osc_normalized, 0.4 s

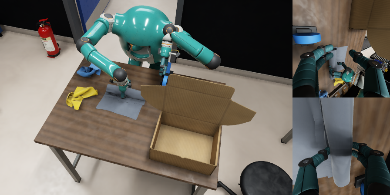R 490 12 36, -29 -1 -96, -96 -1 29, 48, tips 0 -34 146, 12 32 147, -12 32 147. L 422 213 191, 62 0 -78, 78 -1 62, 40, tips 0 29 146, 12 -28 147, -12 -28 147. Base. Camera 1332 349 1184, -58 -14 -80, -25 97 1

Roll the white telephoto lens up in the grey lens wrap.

[-0.200, 0.003, -0.005, 0.001, 0.162, -0.002, 0.47, 0.000, 0.000, 0.000, 0.000, 0.000, 0.000, 0.000, 0.000, 0.000, 0.000, 0.000, 0.000, 0.000, 0.000, 0.000, 0.37, 0.000, 0.000, 0.000, 0.000, 0.000, 0.000, 0.000, 0.000, 0.000, 0.000, 0.000, 0.000]
